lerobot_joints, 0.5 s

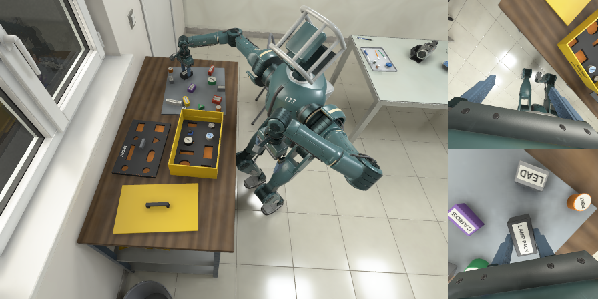R joints 114 99 -121 72 -91 81 -42, 288 -684 50, 1 0 -100, 28 -96 0, 42. L joints 133 56 -100 115 -57 103 -119, 349 230 323, 0 0 -100, 0 -100 0, 110. Torso joints 349. Base. Camera 772 586 1107, -31 -48 -82, -87 49 4
{"right_j1.pos": 114.0, "right_j2.pos": 98.6, "right_j3.pos": -121.4, "right_j4.pos": 72.0, "right_j5.pos": -90.6, "right_j6.pos": 81.2, "right_j7.pos": -42.1, "right_grip.pos": 38, "left_j1.pos": 133.4, "left_j2.pos": 55.9, "left_j3.pos": -100.5, "left_j4.pos": 114.7, "left_j5.pos": -57.2, "left_j6.pos": 103.1, "left_j7.pos": -119.5, "left_grip.pos": 100, "t1.pos": 349.2, "forward.pos": 0.0, "left.pos": 0.0, "turn_left.pos": 0.0}

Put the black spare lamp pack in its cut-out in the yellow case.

{"right_j1.pos": 117.0, "right_j2.pos": 101.1, "right_j3.pos": -109.0, "right_j4.pos": 85.9, "right_j5.pos": -95.5, "right_j6.pos": 97.0, "right_j7.pos": -34.7, "right_grip.pos": 33, "left_j1.pos": 133.3, "left_j2.pos": 55.9, "left_j3.pos": -100.5, "left_j4.pos": 114.8, "left_j5.pos": -57.2, "left_j6.pos": 103.0, "left_j7.pos": -119.5, "left_grip.pos": 100, "t1.pos": 349.6, "forward.pos": -0.2, "left.pos": -0.1, "turn_left.pos": 0.0}
